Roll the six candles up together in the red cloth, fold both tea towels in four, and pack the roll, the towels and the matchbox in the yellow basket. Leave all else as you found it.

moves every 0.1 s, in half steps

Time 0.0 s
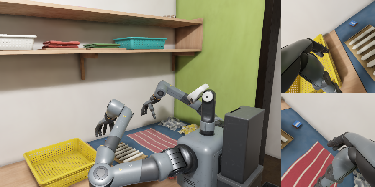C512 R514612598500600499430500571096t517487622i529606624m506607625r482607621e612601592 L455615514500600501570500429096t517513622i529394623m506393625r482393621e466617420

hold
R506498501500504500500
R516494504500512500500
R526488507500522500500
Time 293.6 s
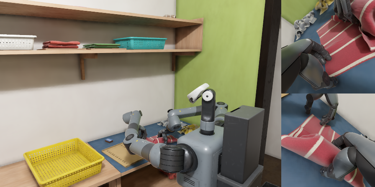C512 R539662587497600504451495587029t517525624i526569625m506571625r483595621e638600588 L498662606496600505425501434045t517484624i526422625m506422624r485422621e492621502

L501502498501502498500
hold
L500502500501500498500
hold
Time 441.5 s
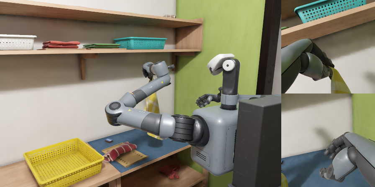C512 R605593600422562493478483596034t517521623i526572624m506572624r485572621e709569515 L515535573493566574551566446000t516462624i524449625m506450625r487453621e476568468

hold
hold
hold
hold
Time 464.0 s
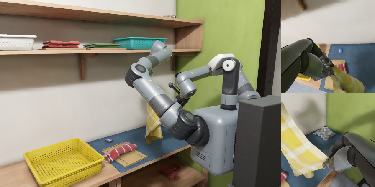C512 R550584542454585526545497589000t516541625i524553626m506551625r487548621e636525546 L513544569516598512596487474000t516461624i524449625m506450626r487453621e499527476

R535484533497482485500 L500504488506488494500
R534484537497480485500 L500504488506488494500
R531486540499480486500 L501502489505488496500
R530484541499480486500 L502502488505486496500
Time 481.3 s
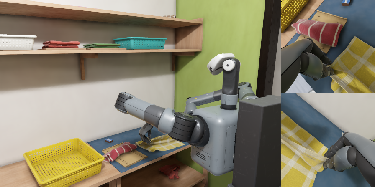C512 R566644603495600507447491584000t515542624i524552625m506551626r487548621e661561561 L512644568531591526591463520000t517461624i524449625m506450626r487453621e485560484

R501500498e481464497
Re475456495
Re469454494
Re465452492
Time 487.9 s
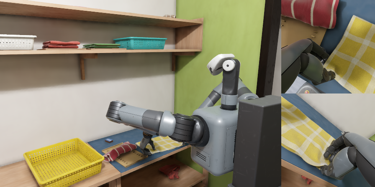C512 R574661590485596524449472581020t517528624i525565624m506565624r486565621e643547560 L517659560555578530582443498016t516470624i525437625m506437624r486437621e477567470

R512504482e562534507 L491500479
R517500482e578544504 L488498475
R519494486500502500500e563530498 L488492475r500496501
R518488487e542508494 L487486479499502502500
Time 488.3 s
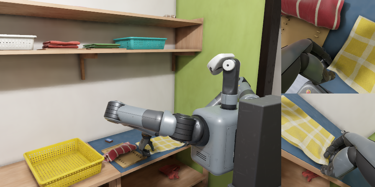C512 R578661587485596524448472581020t517529624i525565624m506565624r486565621e656554561 L515658555555578531582443499017t516470624i525437625m506437625r486436621e475566466

R512480486496502498500e528492490 L487480482498506504500
R508472489496504498500e517480489 L490474485496506507500
R508468493495506497500 L490472490497508510500r500501500
R507464495492506498500 L490468492496510511500r500502499
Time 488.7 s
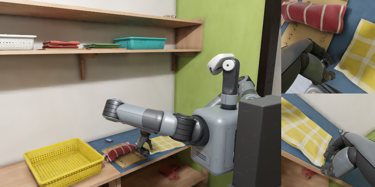C512 R580655584487597522450475583020t517529624i525565624m506565624r486565621e661551558 L512653552552581527585447496017t516470624i525437625m506437625r486434622e475562462

R504460497492508498500 L493466496493512512500r500503499
R503460499493508496500 L494466499495512513500
R502464501494508494500 L494470499495512513500
R499470502493508496500 L496474500494512515500
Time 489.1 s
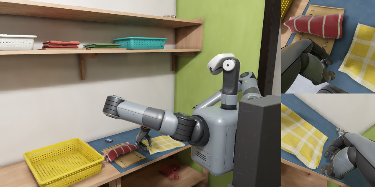C512 R581647584491598517455481587020t517529624i525565624m506565624r486565621e663545555 L510646551546587519589455490017t516470624i525437625m506437625r486437621e476558462

R499478502491508495500 L499482502494512515500
R501484503493508496500 L501488503495512513500
R499492502496504498500 L500494500496508507500
R499498502498502499500
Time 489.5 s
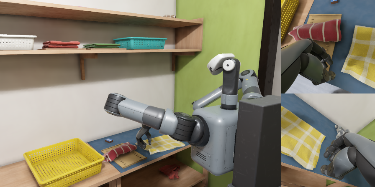C512 R581643584494599513459486590020t517529624i525565624m506565624r486565621e663542554 L510643551539591512592463484017t516470624i525437625m506437625r486437621e477557464

hold
hold
B501500499
B507500490
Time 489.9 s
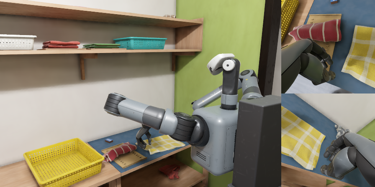C512 R581643584494599512459486590020t517529624i525565624m506565624r486565621e663542554 L510643551539591512591463484017t516470624i525437625m506437625r486437621e477557464

B518500473
R501502503 L499502506 B529499456
B535498447
L504504509 B533498451
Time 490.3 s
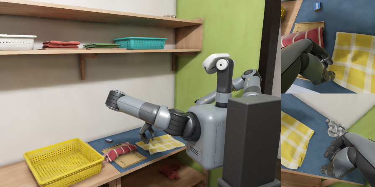C512 R592643596496599513470486594020t517529624i525565624m506565624r486565621e670542556 L517643571541591508589463474017t516470624i525437625m506437625r486437621e475557488

B524499465
L500496491 B511500486
R497492489 L496494486502500501500
hold
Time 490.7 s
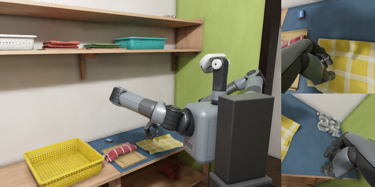C512 R599643602496599513476486596020t517529624i525565624m506565624r486565621e674542558 L524643582540591505587463468017t516470624i525437625m506437625r486437621e475557503

hold
hold
hold
hold
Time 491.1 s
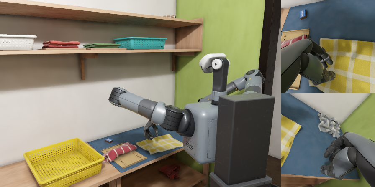C512 R598643602496599513476486596020t517529624i525565624m506565624r486565621e674542558 L523643582540591505587463468017t516470624i525437625m506437625r486437621e475557502

hold
hold
hold
R500500500500504500500t500497500i500502500m500503500r500503500 L501500503501512503500t500501500i500499500m500499500r500498500
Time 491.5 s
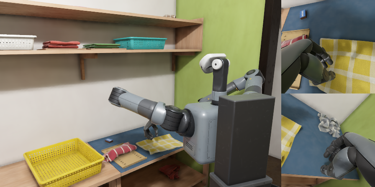C512 R598643602496599513476486596020t517529624i525565624m506565624r486565621e674542558 L523643581540591505587463468017t516470624i525437625m506437625r486437621e475557502

R500500500498506499500t500491500i501508500m500509500r499508500 L500500504500524504500t500507500i501493500m500493500r499493500
R497500496497508501500t500486500i501513501m500513501r499513500 L498498508500526504500t500512500i501488500m500488500r499489500
R497500496497508501500t500488500i501512501m500512501r499511500 L500498512502526505500t500515500i501486500m500485500r499486500
R497500496498508499500m500507500 L501500514502526505500i501490500m500490500
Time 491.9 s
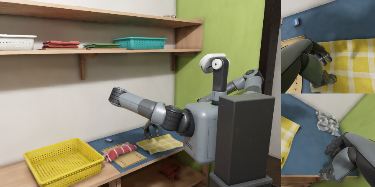C512 R598643601497599512481488597044t517517624i526577625m506577625r485577621e673542558 L523643583537593498581467452039t516481624i526425625m506425625r485426621e475557503

R497500496498508499500r500503500 L500500516500526504500
R497500494498508499500 L500498521500526504500r500498500
R495500493498506499500 L499498522502526505500
R495500493497506501500 L498498524502526505500
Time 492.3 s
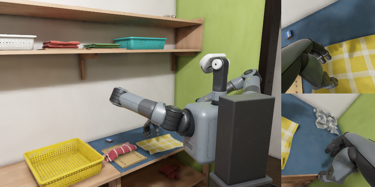C512 R598643600498599511486489598050t517514624i527580625m506580624r484580621e670542560 L523643586533594492573469439050t516486624i527420625m506420625r484420621e476557504

R495500493497508501500 L500498525499526506500e511496517
R494500494498508499500 L501498528499526506500e513494518
R493500492498508499500 L502498529502526505500
R491500491497508501500 L502500529502526505500
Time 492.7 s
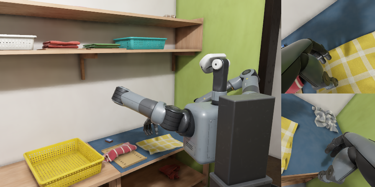C512 R596643599499600509493491599050t517514624i527580625m506580624r484580621e668542561 L523643593526596485558473424050t516487624i527420625m506420625r484420621e478557508

R491498491498508499500 L502498529502526505500
R493500492498508499500 L502498529500526504500
R493500492498508499500 L504498530501528503500
R491500491497508501500 L506498531503528504500
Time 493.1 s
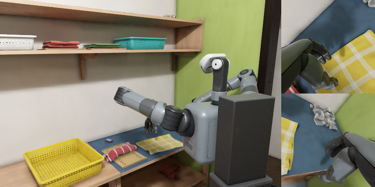C512 R595643597500600508499492600050t517514624i527580625m506580624r484580621e665542562 L523642599519596481542475413050t516487624i527420625m506420625r484420621e481558512

R489500492497508501500 L506500531503528504500
R489500492498508499500 L507500529503528504500
R490500490498510499500 L510498528503530504500e514500517
R490500492497510501500 L511498526503530504500e514500517
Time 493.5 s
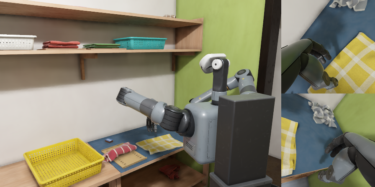C512 R592643595500600506506494600050t517514624i527580625m506580624r484580621e661542563 L525642606512597479523477405050t516487624i527420625m506420625r484420621e483559516

R490500492497510501500 L513498526505530503500e512504516
R489500494497510501500 L515498522505532503500
R488500493498510499500 L515498522504532502500
R488500493498510499500 L516500520504532500500
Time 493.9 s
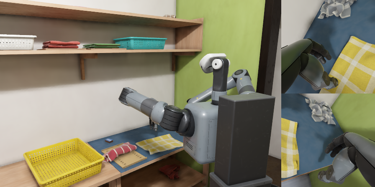C512 R590643593501600504513496599050t517514624i527580625m506580624r484580621e657542565 L528642611504598480500480402050t516487624i527420625m506420625r484420621e486560519

R489500494497510501500 L518500517504534500500
R489500494497512501500 L519500515504534500500
R489500496499512502500 L520500513504534500500
R488502498500512500500 L522502514505534498500
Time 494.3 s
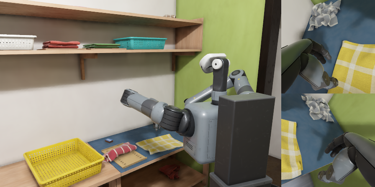C512 R587643592500600503522497598050t517514624i527580625m506580624r484580621e653543566 L532642615499599483474483405050t516487624i527420625m506420625r484420621e488563522

R486502497497512501500 L520502513505534498500
R486502497497512501500 L522502510505534498500e510508510
R488502498497512501500 L523502508505534498500e511512513
R490504497497512501500 L525504509505534498500
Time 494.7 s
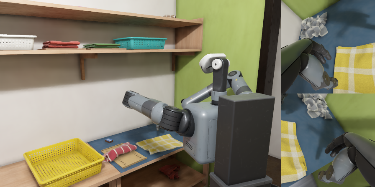C512 R585644591500600501530499595050t517514624i527580625m506580624r484580621e649545567 L536643617497599487453487413050t516487624i527420625m506420625r484420621e490566524

R488506498499512502500 L523506508504532500500
R487508499500512500500 L521506507504530500500
R487506499498512499500 L522508505505530498500
R487506499497512501500 L522508505504530497500
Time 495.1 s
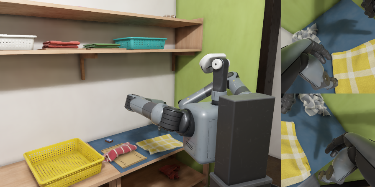C512 R582645591500600500539500592050t517514624i527580625m506580624r484580621e645547569 L541644619495600492433490426050t516487624i527420625m506420625r484420621e492571527

R487508499499512502500 L523510504504528497500
R489512499499512502500 L523510504504526497500
R488512500499512502500 L520514504503524499500
R486512501500512500500 L520514504503522499500
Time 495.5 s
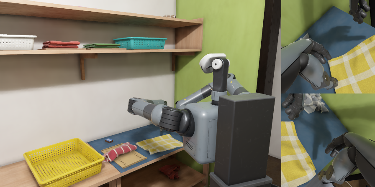C512 R579648591499600499548502588050t517514624i527580625m506580624r484580621e640549570 L546647620495600496418494443050t516487624i527420625m506420625r484420621e496577530

R488514500498510499500 L519516503501520498500
R488516500497510501500 L516516504501518498500
R488516500499510502500 L517518502503518499500
R488516500500510500500 L515520501503516499500
